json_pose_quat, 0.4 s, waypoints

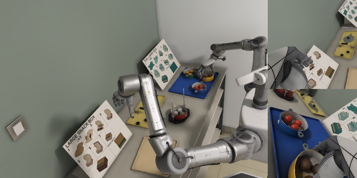R 489 -655 838, 0 0 -100, 77 64 0, 104, tips 8 -13 132, 25 115 134, 6 115 134, -11 114 131. L 603 349 1251, 0 0 -100, -87 50 0, 104, tips 9 10 133, 25 -112 135, 7 -113 135, -11 -113 131. Base. Camera 27 1085 1995, 47 -68 -56, -87 -48 -15
{"right": {"position": [0.489, -0.655, 0.838], "rotation": [0.000, 0.423, 0.906, 0.001], "gripper": 0.104, "thumb": [0.008, -0.013, 0.132], "index": [0.025, 0.115, 0.134], "middle": [0.006, 0.115, 0.134], "ring": [-0.011, 0.114, 0.131]}, "left": {"position": [0.603, 0.349, 1.251], "rotation": [0.001, 0.501, -0.865, 0.002], "gripper": 0.104, "thumb": [0.009, 0.010, 0.133], "index": [0.025, -0.112, 0.135], "middle": [0.007, -0.113, 0.135], "ring": [-0.011, -0.113, 0.131]}, "base": [0.000, 0.000, 0.000]}

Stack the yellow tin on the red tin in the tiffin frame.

{"right": {"position": [0.490, -0.655, 0.836], "gripper": 0.092, "thumb": [0.008, 0.008, 0.135], "index": [0.024, 0.102, 0.137], "middle": [0.006, 0.108, 0.135], "ring": [-0.011, 0.107, 0.132]}}
